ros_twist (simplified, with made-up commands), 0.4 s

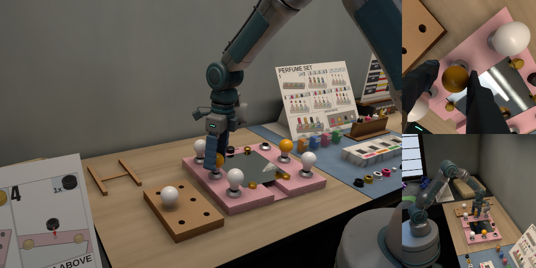R 543 158 77, 0 0 -100, 62 -79 -1, 54. Base. Camera -196 572 514, 83 -40 -39, -42 -91 4

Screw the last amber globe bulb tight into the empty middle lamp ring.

twist: {linear: {x: 0.021, y: 0.015, z: 0.001}, angular: {x: 0.01, y: -0.01, z: 1.09}}
gripper: {position: 0.054}
cmd_vel: {linear: {x: 0.000, y: 0.000}, angular: {z: 0.000}}
